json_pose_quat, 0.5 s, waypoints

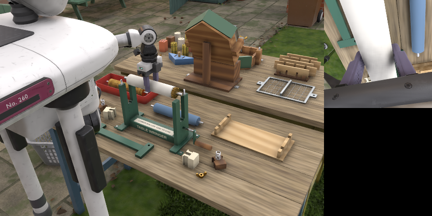R 700 81 1020, 0 0 -100, 100 -4 0, 47. Base. Camera -217 -623 1636, 69 49 -53, 55 -83 -6
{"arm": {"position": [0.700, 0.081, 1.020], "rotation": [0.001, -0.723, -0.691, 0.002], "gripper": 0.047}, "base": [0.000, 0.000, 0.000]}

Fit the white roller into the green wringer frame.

{"arm": {"position": [0.700, 0.082, 0.928], "rotation": [0.000, -0.723, -0.691, 0.001], "gripper": 0.037}}
